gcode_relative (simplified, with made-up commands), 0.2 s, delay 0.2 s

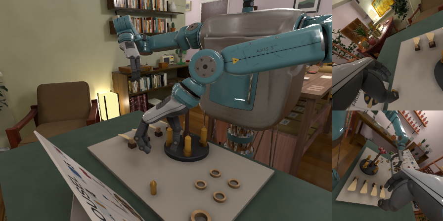R 407 -268 230, 0 0 -100, 42 91 0, 35, tips 15 22 124, 21 72 125, 4 72 125. L 568 67 124, -1 0 -100, -70 71 1, 47, tips 15 -15 125, 23 -77 125, 7 -78 125. Base. Camera 842 393 382, -63 -69 -36, -74 68 -2

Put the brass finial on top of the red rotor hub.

T2 G91 G1 X9.6 Y3.2 Z-13.4 A0.0 B0.0 C0.0 S47.8
